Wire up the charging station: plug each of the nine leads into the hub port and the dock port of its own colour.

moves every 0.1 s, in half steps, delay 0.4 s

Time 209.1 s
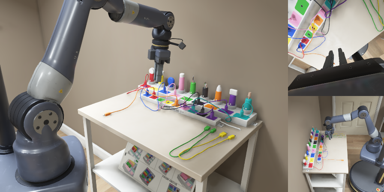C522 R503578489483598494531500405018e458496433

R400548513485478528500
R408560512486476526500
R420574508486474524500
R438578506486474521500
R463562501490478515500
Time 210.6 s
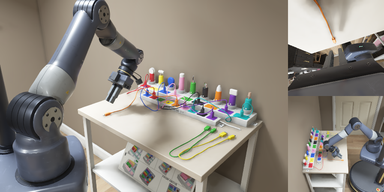C522 R460604496453577457568500426018e456512459

R482566481500506500500
R488560484
R496536493
R499520499
R499512499
hold
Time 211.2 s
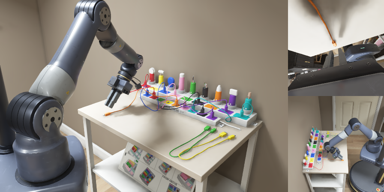C522 R458614493452577458566500425018e457515461

hold
R500498497500500500482
hold
hold
hold
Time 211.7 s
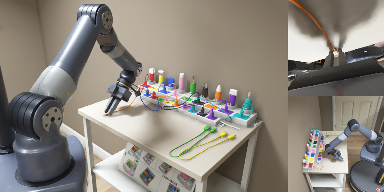C522 R458617493452577458566500425018e458517462

hold
R499494499
R499486499
R500476500
R500472500
R500480497
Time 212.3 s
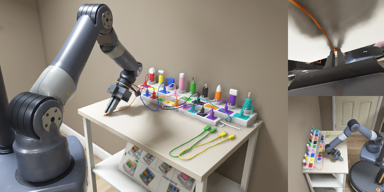C522 R458617493452577458566500424011e458517462

hold
hold
hold
R500480500501502499500
R504458499504506496500
